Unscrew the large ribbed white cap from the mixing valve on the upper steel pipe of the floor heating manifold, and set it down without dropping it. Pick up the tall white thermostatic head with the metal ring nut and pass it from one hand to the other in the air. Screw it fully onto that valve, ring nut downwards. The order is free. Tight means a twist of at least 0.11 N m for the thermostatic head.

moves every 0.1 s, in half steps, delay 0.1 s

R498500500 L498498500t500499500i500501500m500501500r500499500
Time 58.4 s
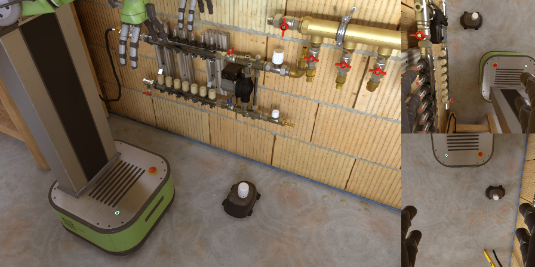C543 R458613461500600500549500587126t518426647i518574647m482574647r482426647e385566442 L493624533500600500451500413126t518574647i518426647m482426647r482574647e418576526

L506496500500516500500t500494500i500506500m500506500r500494500
L518494497500542500500t500488500i500512500m500512500r500488500
L530492494500568500500t500489500i500512500m500512500r500488500
L536490494500588500500t500491500i500511500m500511500r500489500
L540490496502598500500t500494500i500511500m500511500r500489500
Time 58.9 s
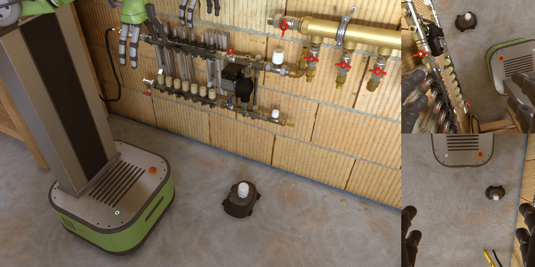C543 R458613461500600500549500587126t518426647i518574647m482574647r482426647e385566442 L498622532500600500423500436107t518562647i518439647m482439647r482561647e422577526

Re500498500 L542488494502600498500t500495500i500511500m500511500r500489500e546516504
L542488494504600496500t500495500i500511500m500511500r500489500
L540488494508600494500t500493500i500511500m500511500r500489500
L540486494511598489500t500492500i500511500m500511500r500489500
L538488492513596485500t500491500i500512500m500512500r500488500
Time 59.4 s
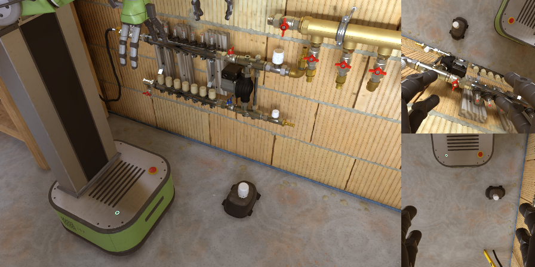C543 R458613461500600500549500587126t518426647i518574647m482574647r482426647e385566442 L509620531504600504403503523081t518552647i518455647m482455647r482545647e433581527

L538488494517598481500t500491500i500505500m500505500r500495500
L536488494519596477500t500491500i500505500m500505500r500495500
L536488494519596475500t500492500i500504500m500504500r500496500
L536490496521594473500t500500499i500502500m500502500r500498500
L532490498519586473500t500492499i500514498m500514498r500486498
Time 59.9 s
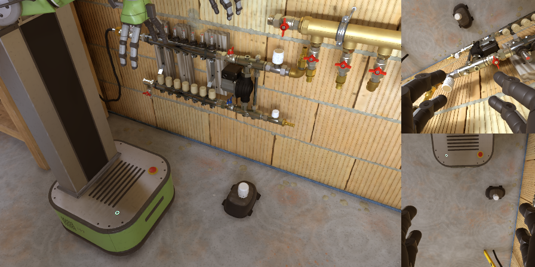C543 R458613461500600500549500587126t518426647i518574647m482574647r482426647e385566442 L521617530528596505459507591058t518539647i518464647m482464647r482536647e432586526

L526490499515574477500t500497500i500501500m500501500r500499500
L516492499511548485500t500495500
L506496498506522494500
hold
L498500500
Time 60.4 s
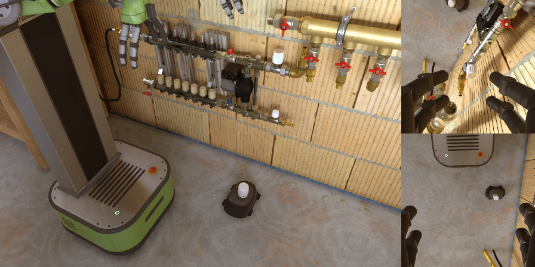C543 R458613461500600500549500587126t518426647i518574647m482574647r482426647e385566442 L526615529542591498504500600052t518534646i518466647m482466647r482534647e429588527

hold
R498502500 L496504500
R498512500e500516500 L496512500e498514500
R498526500e500530498 L498526500e498530498
R498540500e500544500 L498540500e500544500
R498550498e500550500 L498550500e500552500
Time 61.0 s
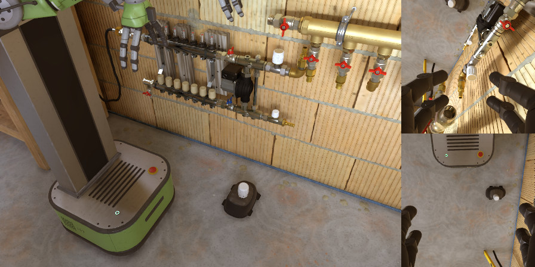C543 R458616461500600500549500587126t518426647i518574647m482574647r482426647e385569442 L526619529542591498504500600052t518534646i518466647m482466647r482534647e429591527

R498558498e498556500 L498556500e496554500
R498556500e498554500 L498556500e496550500
R498550500e500550500 L498550498e496546500
R498544500e500544500 L498542498e498544500
R498544500e500544500 L498542500e498544500
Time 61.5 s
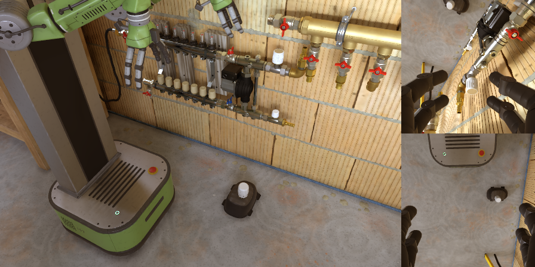C543 R458631461500600500549500587126t518426647i518574647m482574647r482426647e385583442 L526633529542591498504500600052t518534646i518466647m482466647r482534647e428605527

R498542500e498544500 L498542500e500544500
R498540500e500542500 L498540500e500544500
R498540500e498542500 L498538500e500544500
R498540500e500542500 L498538500e500544500
R498532500e500538500 L498532500e502544500
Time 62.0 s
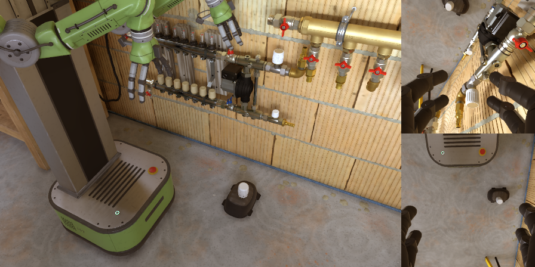C543 R458642461500600500549500587126t518426647i518574647m482574647r482426647e385594442 L526645529542591498504500600052t518534646i518466647m482466647r482534647e428616527

R498520500e500526500 L498518500e504532500
hold
hold
hold
hold
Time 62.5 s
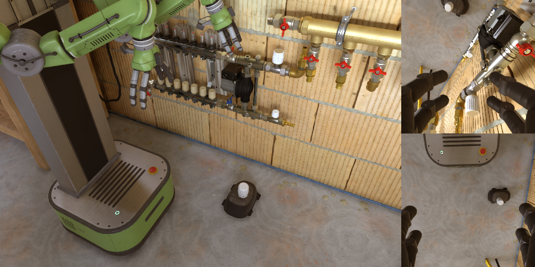C543 R458647461500600500549500587126t518426647i518574647m482574647r482426647e385600442 L526649529542591498504500600052t518534646i518466647m482466647r482534647e429623527

L516506507502508504500
L535514514502518508500
L549518522503526514500
R498500500 L557522525505532516500
L561522527507534516500
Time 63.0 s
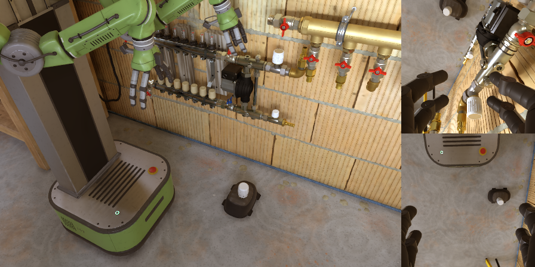C543 R458647461500600500549500587126t518426647i518574647m482574647r482426647e385600442 L533652532536593495515499599052t518534646i518466647m482466647r482534647e439622528

L561524525507532518500
L565524523507532518500
L571524516507530520500
L582526496509522522500
L591526473511512523500
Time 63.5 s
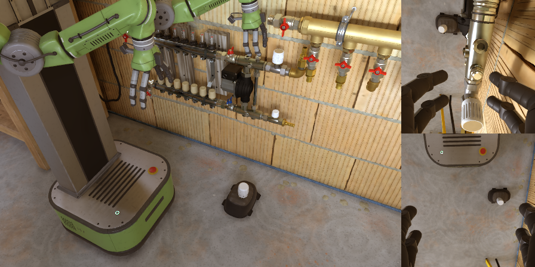C543 R458647461500600500549500587126t518426647i518574647m482574647r482426647e385600442 L550660538517598492545500590052t518534646i518466647m482466647r482534647e465614532

L582522464513504519500
L564514465511502515500
L533506476506500508500
hold
hold
